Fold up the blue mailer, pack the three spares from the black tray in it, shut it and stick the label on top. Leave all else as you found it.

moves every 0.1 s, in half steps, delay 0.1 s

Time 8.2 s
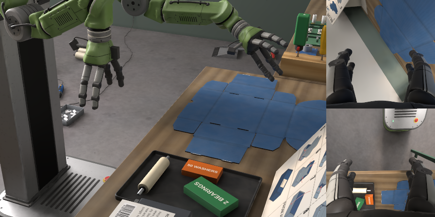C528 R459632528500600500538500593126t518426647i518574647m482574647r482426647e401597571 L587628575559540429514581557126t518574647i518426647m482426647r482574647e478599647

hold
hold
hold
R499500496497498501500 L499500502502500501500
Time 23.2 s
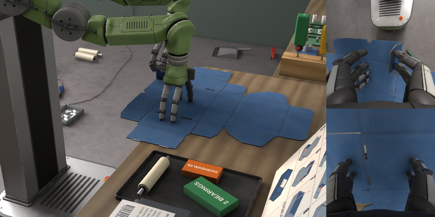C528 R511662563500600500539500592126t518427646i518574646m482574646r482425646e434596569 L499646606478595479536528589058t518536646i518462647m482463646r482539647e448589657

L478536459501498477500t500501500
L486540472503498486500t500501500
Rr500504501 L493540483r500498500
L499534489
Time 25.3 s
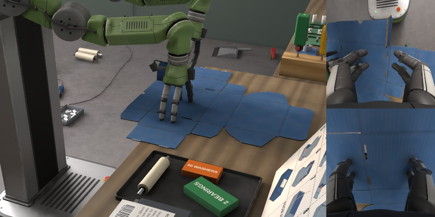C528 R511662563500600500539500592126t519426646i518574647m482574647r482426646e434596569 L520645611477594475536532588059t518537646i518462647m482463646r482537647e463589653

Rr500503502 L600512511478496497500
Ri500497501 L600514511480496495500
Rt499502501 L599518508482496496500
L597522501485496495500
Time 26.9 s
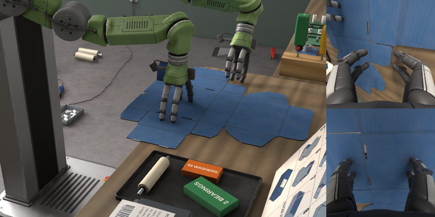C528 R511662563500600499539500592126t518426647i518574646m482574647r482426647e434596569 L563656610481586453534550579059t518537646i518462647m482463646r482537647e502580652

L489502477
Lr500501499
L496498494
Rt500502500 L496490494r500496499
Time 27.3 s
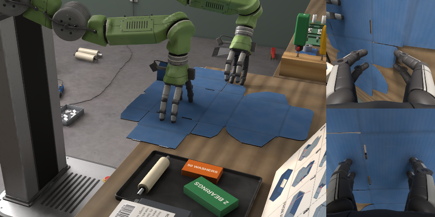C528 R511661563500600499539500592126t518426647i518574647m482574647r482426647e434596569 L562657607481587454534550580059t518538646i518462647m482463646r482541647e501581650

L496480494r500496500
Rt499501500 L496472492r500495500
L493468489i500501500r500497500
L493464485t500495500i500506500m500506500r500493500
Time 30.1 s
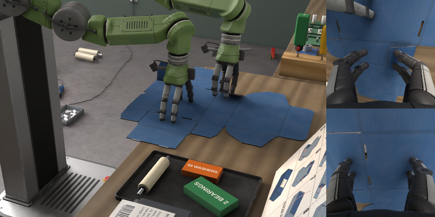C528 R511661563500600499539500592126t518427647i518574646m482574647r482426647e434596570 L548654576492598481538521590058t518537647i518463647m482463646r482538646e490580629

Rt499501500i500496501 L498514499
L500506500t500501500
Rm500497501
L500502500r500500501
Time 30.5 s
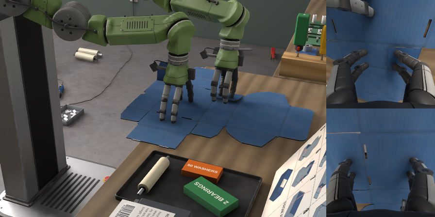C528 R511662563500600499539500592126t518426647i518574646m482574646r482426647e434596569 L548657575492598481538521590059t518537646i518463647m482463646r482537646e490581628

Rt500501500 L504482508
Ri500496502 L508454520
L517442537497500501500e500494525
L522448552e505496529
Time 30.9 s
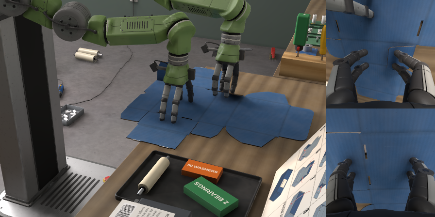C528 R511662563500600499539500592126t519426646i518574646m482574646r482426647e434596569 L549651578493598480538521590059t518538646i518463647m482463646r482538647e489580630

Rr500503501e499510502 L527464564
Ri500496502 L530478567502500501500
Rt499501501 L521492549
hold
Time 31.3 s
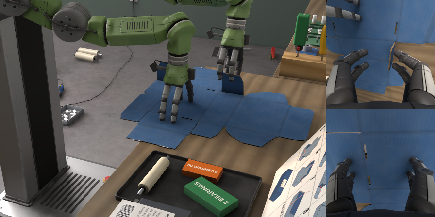C528 R511662563500600500539500592126t519426646i518574646m482574646r482426646e434596569 L554644591492598480538521590059t518538646i518463647m482463646r482538647e490580636

Rt499502501i500496502 L501500503
Rr500503502
Rm500498502
hold
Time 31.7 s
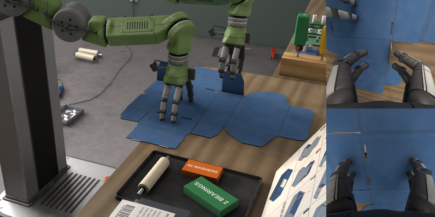C528 R511662563500600500539500592126t518426647i518574647m482574646r482426647e434596569 L555644592492598480538521590059t518538646i518463647m482463646r482538647e491580637

Rt499502501
R496510501t500505500i500494500m500494500r500506500 L495500502t500505500i500495500m500495500r500504499
R496490499499500502500t500510501i500490500m500490500r500511500 L484498509503500499500t500510500i500490500m500489500r500510499
R493468496502500501500t500512500i500488500m500488500r500512500 L472494514t500515500i500485500m500485500r500515500
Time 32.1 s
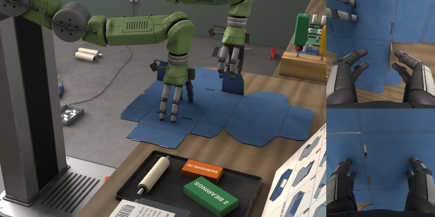C528 R511661563500600500539500592126t518428647i518573647m482573647r482427647e434596569 L554644592492598481538521590063t518540646i518461647m482461647r482539647e490580637

R487452489503502499500t500510500i500488500m500489500r500511500 L465492516503500499500t500517500i500482500m500482500r500518500
R474452483506502496500t500507499i500489499m500490499r500510499 L463490517505500498500t500518500i500481500m500482500r500519500
R461468478508500496500t500505499i500489499m500490499r500510499 L463492517t500515501i500481500m500481500r500519500
R455480472510500495500t500505500i500488500m500490500r500511500 L466494514504502499500t500514501i500483500m500483500r500517500
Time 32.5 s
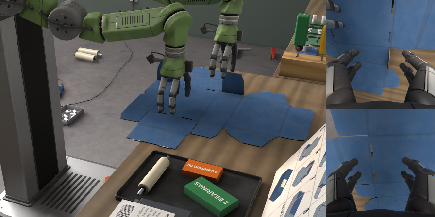C528 R508653560502600503540496592099t518441647i518556647m482557647r482443647e431594569 L548643595494598483539518591105t518561647i518440647m482440647r482560647e483583640

R453490469512500496500t500506500i500487500m500488500r500512500 L466496512504502499500
R453494469512500496500t500508500i500487500m500488500r500512500 L465496509505500498500t500507500
R451496471512500496500t500509500i500495500m500489500r500511500 L464498507505500498500t500503499
R450496473514500496500t500509500i500495500m500495500r500505500 L464500500507500498500
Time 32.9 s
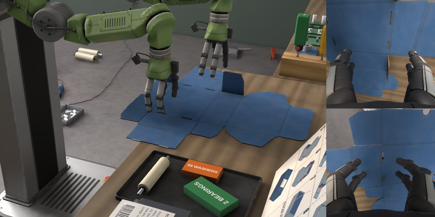C528 R499651554505599511540487591077t518449646i518542646m482544647r482457647e422595567 L541642597495599486539514591126t518574647i518425647m482426647r482574647e477586642

R450498474516500497500t500509500i500497500m500495500r500504500 L464502494507500498500
R453500478517498499500t500509500m500497500 L465504486510500497500
R457502483519498500500t500511499i500480497m500479496r500521496 L468508481510500497500
R462506487518500502500t500501500i500499500m500499500r500501500 L471508480508500496500
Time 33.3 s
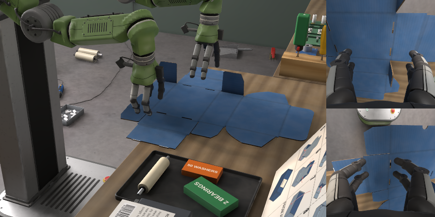C528 R489651549507597523539476589062t518460647i518538646m482538647r482462647e414596566 L534643596497600492539508592126t518574647i518426647m482426647r482574647e471587642

R467508493518500502500t500500501 L472510478507500498500
R470506496520498505500t500498500 L473514480508500496500
R473506497520498505500 L477520482508500496500
R475506498518500502500 L480524485508500496500
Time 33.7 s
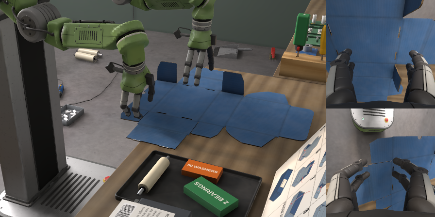C528 R482652548505593536539465585059t518462647i518537646m482537647r482463647e412595565 L529646591500600498539502592126t518574647i518426647m482426647r482574647e468588640

R475508500518500502500 L486526487505500498500
R473508499518498504500 L489530490504500499500
R475508500520498505500 L492532491503500499500
R478508501516498503500 L494534492503500497500
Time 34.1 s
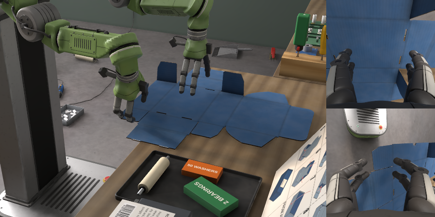C528 R477653548503587548539454580059t518462646i518537646m482537647r482463647e412594563 L526651588501600502539498592126t518574647i518426647m482426647r482574647e467590637

R487504500 L494534494503500497500
R496500501502500501500 L495532496
L496532499
L497534501497500501500
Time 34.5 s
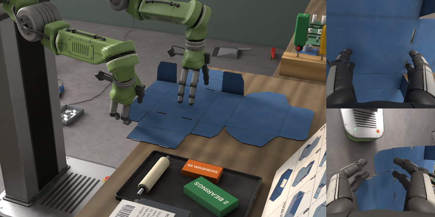C528 R475654548502584554539450577059t518462646i518537646m482537647r482463647e413593561 L525659587502600504539495592126t518574647i518426647m482426647r482574647e467592636

L499534502495500502500
L499534504i500501500
L497530503m500501500
Li500502500m500502500r500499500
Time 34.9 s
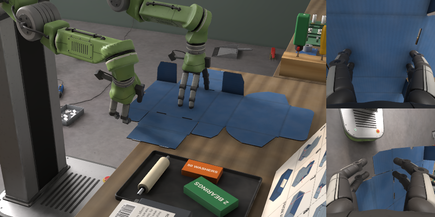C528 R474654548502585553539450577059t518462646i518537646m482537647r482463647e413593561 L526662587501600500540500592126t519575646i518424646m482425647r482575647e467593637

L496528505504498501500
L496528505t500498501i500503501
Lr500497501
Lm500502501
Lt500497501
R504502499 Li500504501r500497501
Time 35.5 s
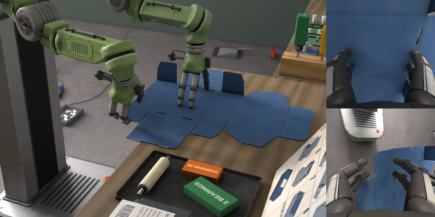C528 R474654548502585553539450577059t518462646i518537646m482537647r482463647e413593561 L526662587501600500540500592126t519576646i518425646m482425646r482575646e467593636

R507504498 Lt500496502i500504502r500496502
Lm500503502
Li500505503
Lt499496502
Lr500496502
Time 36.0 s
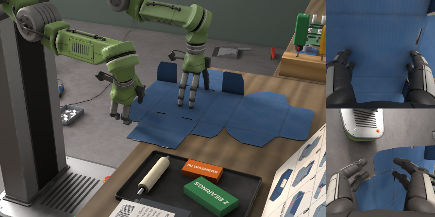C528 R475655548502585553539450577059t518462646i518537646m482537647r482463647e413594561 L526662587501600500540500592126t519575646i518425646m482425646r482575646e467593636

R504510501503500499500 Lt499495501r500495501
R508532503505500498500 Li500506502
R513548511507500498500 Lm500504501
R518548527507500498500 Lt500495502m500504502r500495502
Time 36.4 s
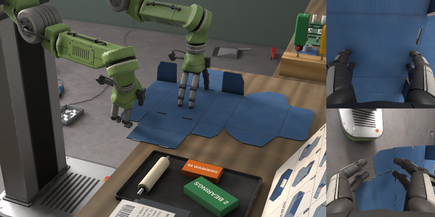C528 R476659549503583555539448576059t518462646i518537646m482537647r482463647e414595560 L526662587501600500540500592126t518575646i518424646m482425646r482575646e467593636

R521532539503500499500 Li500507503
R520510541496500501500 Lt500494503m500505502
R515486530492500504500e495502515 Li500507503e498506499
R511458518491498508500
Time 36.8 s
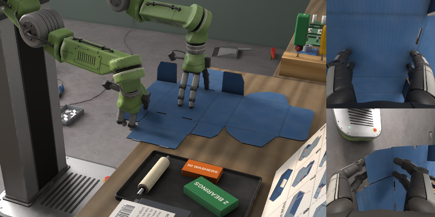C528 R479663556502583556539448576060t518462646i518537646m482537647r482463647e415598562 L526662587501600500540500592126t519575646i518425646m482425646r482575646e467593637

R510440514492496512500 Li500508503
R514436520494494517500t500501501 Lt499493502m500505502r500494503
R519442532494494519500
R522450546489496513500t500502501
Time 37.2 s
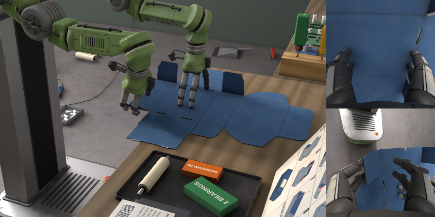C528 R481652560493586551541456580061t518461647i518537646m482537647r482463647e416593563 L526662587501600500540500592126t518575646i518425646m482425646r482575646e468593636

R527462558484500503500t500502500
R526478566478502490500 Lt500493503i500509503m500506502
R527494568474502483500
R526512568472504478500 Lt500492503
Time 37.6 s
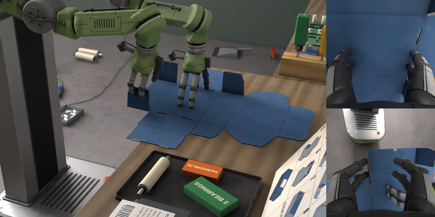C528 R486645572494592538540467586059t518462647i518537646m482537647r482461647e417589567 L526662587501600500540500592126t518575646i518425646m482425646r482575647e467593636

R523526563474504478500
R519534551478502484500r500502500 Li500510504r500493502
R515538537486502491500 Lm500506503
R511540523493502496500t500500499r500503500
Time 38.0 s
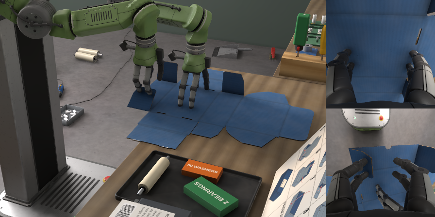C528 R490650583507598521538478590059t518463647i518537646m482537647r482461647e409595572 L526662587501600500540500592126t518575647i518425646m482425646r482574647e468593636

R507540511499500497500 Li500511504m500507503
R505532504
R504520501
R502510501 Li500511504
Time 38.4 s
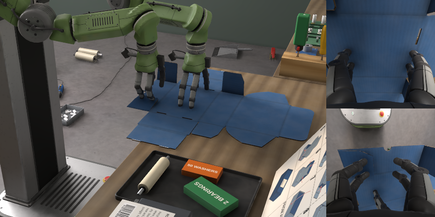C528 R491657586509598519538479590059t518463646i518537646m482537647r482463646e409598573 L526662587501600500540500592126t518574647i518425646m482425647r482574647e467593636

R502508501 Li500512504
Lm500507502
R499494496r500500501 Lt500492502
R496466486t500500501 Lt500491502m500508502
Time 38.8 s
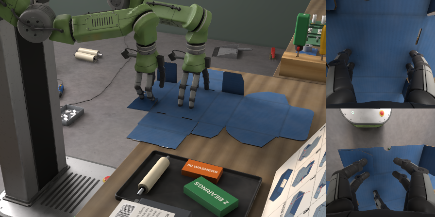C528 R491657586509598518538479590059t518463646i518537646m482537647r482464646e409598573 L526662587501600500540500592126t518575646i518425646m482426646r482574646e468593636

R491442470r500499500 Lt500491503
R482442454504500501500r500499500 Li500512504m500508503
R469460443508500501500e477492494 Le497506501
R449478434516498503500 Li500513505
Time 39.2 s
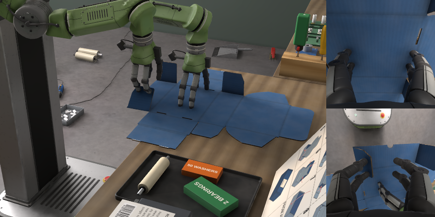C528 R488647579509597521538477590059t518463647i518537646m482537647r482463647e407595572 L526662587501600500540500592126t519575646i518425646m482426646r482574646e468593636

R435508444522498503500
R434546469527498503500 Lt499490504r500494503
R448578497523498501500
R471588516513500500500 Li500513504
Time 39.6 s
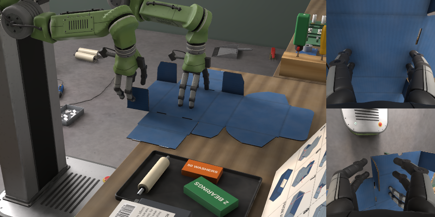C528 R475651570508593536538464585059t518463647i518537646m482537647r482463647e399595572 L526662587501600500540500592126t518575646i518425647m482426646r482574647e468593636

R497576528 Lm500507503
R514544541 Li500513504
R517510537500500500500
R509480522 Li500514504
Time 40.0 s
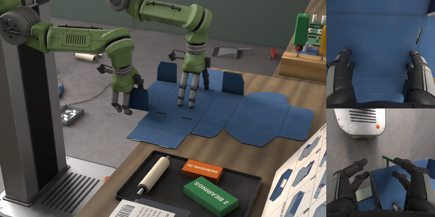C528 R474663577508592539538461584059t518463647i518537646m482537647r482463647e395600573 L526662587501600500540500592126t518574647i518425646m482426647r482574647e468593636

R506460506 Lt500490503
R510444497 Lr500493502
R520440492
R532438486
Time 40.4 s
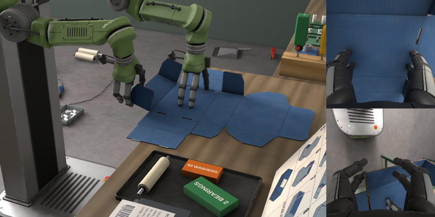C528 R475655578508591540538460584059t518463647i518537646m482537647r482458647e396598573 L526662587501600500540500592126t518574647i518426646m482426647r482574647e467593636

R542444483r500506499 Lt500490503r500494502
R549454479r500507499
R544468481r500508499 Li500514505
R530482487r500509498
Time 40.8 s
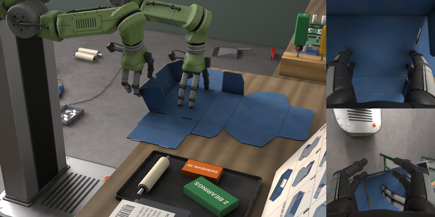C528 R483645575508591540538460584059t518463647i518537646m482537647r482458647e403594571 L526662587501600500540500592126t518574647i518426646m482426647r482574647e467593636

R510490484r500510498
R489494469r500510498
R495494447r500508499
R527498433 Li500515505
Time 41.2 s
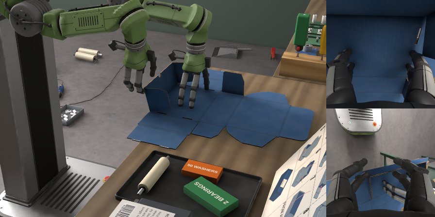C528 R483643570508591540538460584059t518463647i518537646m482537647r482465646e406593570 L526662587501600500540500592126t519574647i518426646m482426647r482574647e468593636

R562506430r500498501
R583512437r500495501 Lr500494502
R588514441
R584514440499502497500
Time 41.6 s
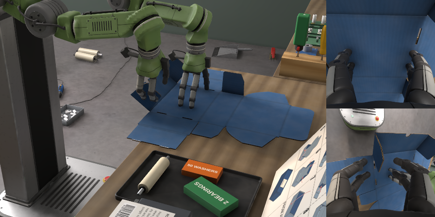C528 R496643557508591540537460584059t518462647i518537646m482537647r482465646e419592564 L526662587501600500540500592126t519574647i518426647m482426647r482574647e468593636

R579516434503502492500r500498500 Lr500494502
R571518427504502489500
R565520421505504487500 Lt499490503
R563522420505504487500 Lt499490502r500495501
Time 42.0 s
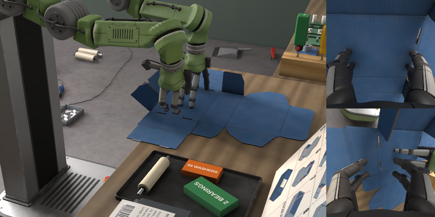C528 R511646543512590543536456582059t518462647i518537646m482537647r482463646e435590554 L526662587501600500540500592126t519574647i518426647m482426647r482574647e468593636

R567530426505504487500
R574542438503502491500
R564540456502502494500 Lt499490503i500516505
R537522479
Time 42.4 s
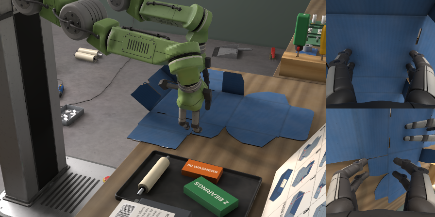C528 R526653530519586547534450580059t518462647i518537646m482537647r482462646e448586542 L526662587500600499540500592126t518574646i518426647m482426647r482574646e468593637

R510510495 Lt499490504
Lr500495503
hold
hold
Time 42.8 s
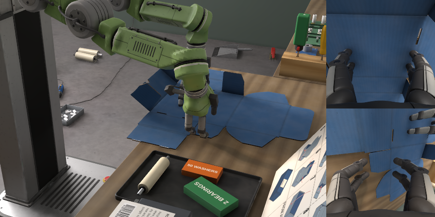C528 R528654528520586546534450579059t518462647i518537646m482537647r482462646e452583539 L526662586501600500540500592126t518574646i518426647m482426647r482574646e467593636

hold
R502504501
Lm500507502
hold
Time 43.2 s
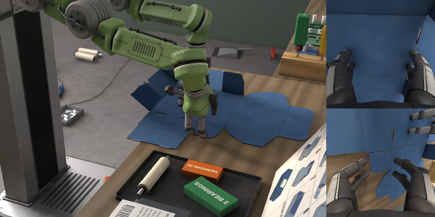C528 R528654528520586546534450579059t518462647i518537646m482537647r482462646e452584539 L526662586501600500540500592126t518574646i518426647m482426647r482574647e467593636

R502502501
Li500515504
hold
R502512505 Lt499489504
R503522510
R508520520
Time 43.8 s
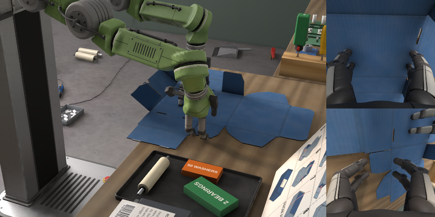C528 R528656529520586546534450579059t518462647i518537646m482537647r482462646e452584539 L526662586501600500540500592126t518574647i518426646m482427647r482574647e468593636

R512510527 Li500515505
R511506525 Lm500506503
Rt500498500
R504500508 Lt500490503r500494501
